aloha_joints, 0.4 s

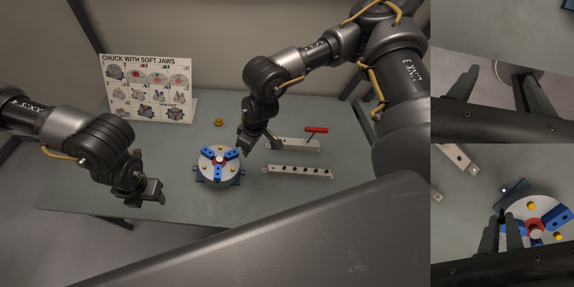R joints 98 34 -113 129 -72 -7 146, 402 -227 982, 0 0 -100, -60 80 -1, 11. L joints 97 11 -114 136 -69 -11 9, 332 121 973, 0 0 -100, -38 -92 0, 69. Torso joints 826. Base. Head -17 56. Camera 119 -21 1510, 54 -17 -83, -30 -96 0
[1.694, 0.194, -1.991, 2.378, -1.204, -0.198, 0.158, 0.63, 1.709, 0.590, -1.973, 2.257, -1.248, -0.117, 2.554, 0.10, 0.826, 0.000, 0.000, 0.000, -0.301, 0.970]

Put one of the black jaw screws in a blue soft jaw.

[1.692, 0.193, -1.992, 2.378, -1.204, -0.201, 0.159, 0.63, 1.779, 0.305, -1.965, 2.005, -1.190, 0.040, 2.597, 0.00, 0.827, 0.000, 0.000, 0.000, -0.300, 0.970]
